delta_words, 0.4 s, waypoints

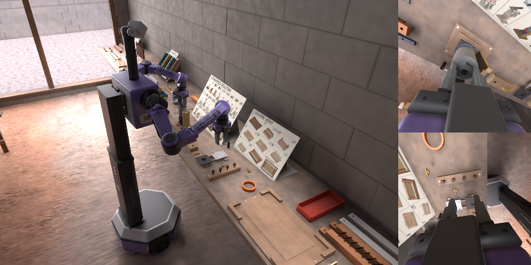R 117 878 1332, 0 100 0, -88 0 -47, 41. L -134 931 1905, 0 100 0, 73 0 -68, 36. Base. Camera 1131, 0 52 85, 100 1 0

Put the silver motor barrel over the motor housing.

R right 0 tipaway 0 L left 1 down 11 tipaway 0 close 10 B500500500
